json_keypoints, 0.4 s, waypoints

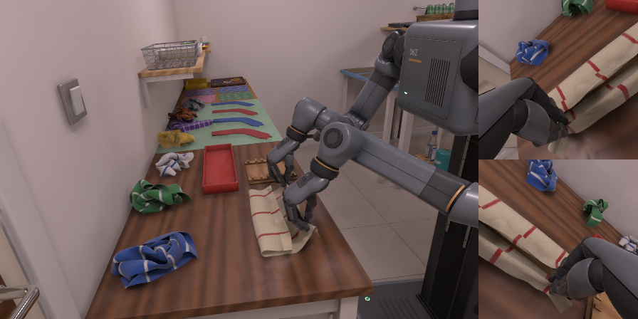R 487 -55 866, -13 -1 -99, 99 3 -13, 0, tips 16 41 125, 24 53 126, 6 52 125, -13 47 121. L 479 154 867, -13 1 -99, -99 -2 13, 0, tips 17 -39 124, 24 -52 125, 6 -48 125, -13 -47 121. Base. Camera 632 783 1325, -1 -91 -41, -100 5 -8
{"right": {"points": [502.4, -54.0, 985.2, 476.9, -55.2, 867.5, 496.7, -54.6, 864.9], "thumb": [16.4, 41.4, 124.6], "index": [24.0, 53.2, 125.7], "middle": [5.6, 51.5, 125.2], "ring": [-12.6, 47.1, 121.4]}, "left": {"points": [494.8, 153.2, 986.3, 468.8, 154.0, 868.8, 488.6, 154.5, 866.1], "thumb": [16.5, -38.6, 124.1], "index": [23.9, -52.0, 125.4], "middle": [5.6, -48.2, 124.8], "ring": [-12.6, -47.2, 120.7]}, "base": [0.0, 0.0, 0.000]}

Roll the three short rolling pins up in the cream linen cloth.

{"right": {"points": [531.5, -54.0, 992.2, 498.2, -55.1, 876.5, 517.8, -54.7, 872.5], "thumb": [20.8, 72.3, 110.9], "index": [22.0, 33.7, 117.6], "middle": [5.6, 42.5, 120.2], "ring": [-13.1, 47.0, 121.4]}, "left": {"points": [523.3, 154.0, 993.2, 489.6, 154.8, 877.6, 509.2, 155.3, 873.7], "thumb": [20.5, -67.3, 111.3], "index": [22.0, -34.7, 117.9], "middle": [5.6, -39.3, 119.9], "ring": [-12.2, -47.2, 120.7]}}
